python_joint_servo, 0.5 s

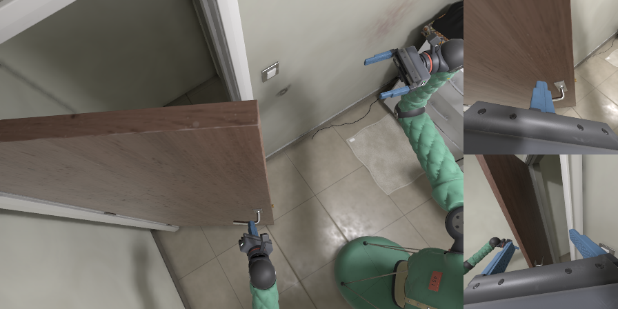R joints 40 62 34 122 -88 81 11, 517 -554 1574, 89 45 -7, 45 -90 -2, 110. L joints 75 31 -59 108 74 -63 149, 807 -73 1247, 39 -70 -60, -85 -1 -53, 0. Torso joints 717. Camera 698 -24 2345, 22 -26 -94, -96 -25 -15
right.servo_j([0.702, 1.083, 0.585, 2.123, -1.544, 1.422, 0.186])
right.gripper.move(0.110)
left.servo_j([1.312, 0.539, -1.025, 1.878, 1.293, -1.106, 2.604])
left.gripper.move(0.000)
torso.move(0.717)

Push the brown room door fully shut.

right.servo_j([0.704, 1.085, 0.581, 2.125, -1.545, 1.420, 0.189])
left.servo_j([1.354, 0.497, -1.092, 1.874, 1.165, -1.154, 2.652])
